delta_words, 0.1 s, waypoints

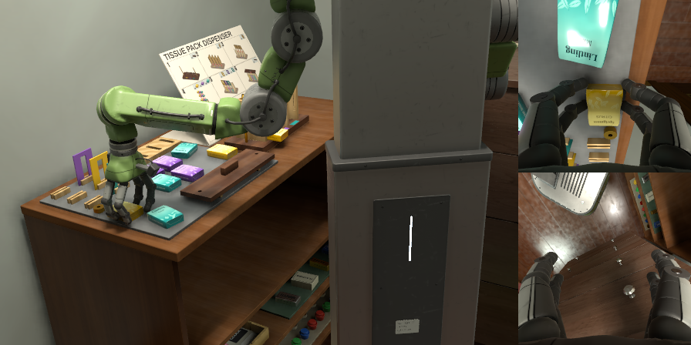R 418 524 1546, 0 100 0, -52 0 85, 126, tips 18 -74 147, 18 74 147, -18 74 147, -18 -74 147. L -335 647 1271, -5 100 3, -54 0 -84, 46, tips 18 31 146, 18 -31 146, -18 -32 146, -18 31 146. Base. Camera 672, -3 41 91, 100 7 0

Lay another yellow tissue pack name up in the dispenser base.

R right 1 down 1 away 1 L right 1 up 1 cw 1 close 12t500494499i500507499m500508499r500492499 B500500500
